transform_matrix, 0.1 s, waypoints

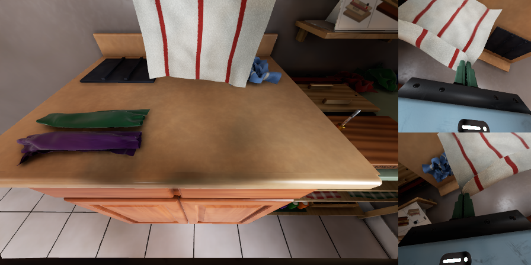R 564 -146 1249, 70 18 -69, 1 96 26, 2. L 568 99 1243, 70 -21 -68, 5 97 -25, 2. Base. Head 0 49. Camera 240 1 1156, 66 0 -75, 0 -100 0
right matrix: -0.713 0.013 0.701 0.564 0.195 0.964 0.180 -0.146 -0.674 0.265 -0.690 1.249; gripper: 0.002
left matrix: -0.714 0.046 0.699 0.568 -0.141 0.968 -0.208 0.099 -0.686 -0.247 -0.684 1.243; gripper: 0.002
base: 0.000 0.000 0.000
head: 0.001 0.849

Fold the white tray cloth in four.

right matrix: -0.714 0.016 0.700 0.560 0.193 0.965 0.175 -0.147 -0.673 0.260 -0.692 1.252; gripper: 0.000
left matrix: -0.710 0.048 0.702 0.563 -0.141 0.968 -0.209 0.098 -0.689 -0.247 -0.681 1.245; gripper: 0.000
base: -0.058 -0.007 0.000
head: 0.003 0.848
